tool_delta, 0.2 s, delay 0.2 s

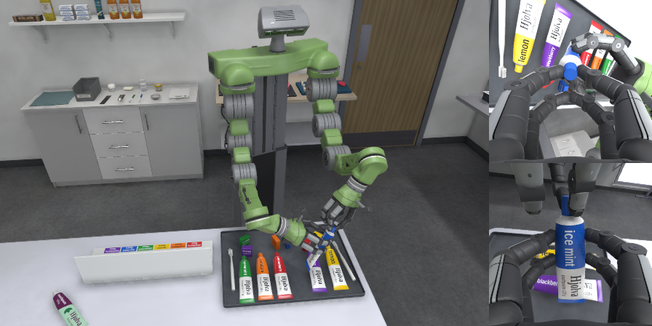R 253 851 820, 89 45 4, 11 -13 -99, 29, tips 18 -23 146, 18 23 146, -18 25 146, -18 -26 146. L 275 801 845, -44 88 -16, -78 -47 -41, 12, tips 20 13 146, 18 -14 146, -18 -6 143, -18 4 143. Base. Camera 1005, -1 55 84, 100 1 0

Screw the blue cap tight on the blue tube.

R500500500500500500485t500511496i500485495m500482494r500518494 L500499500500500504488t499483492i500525488m500516492r500483491 B500500500
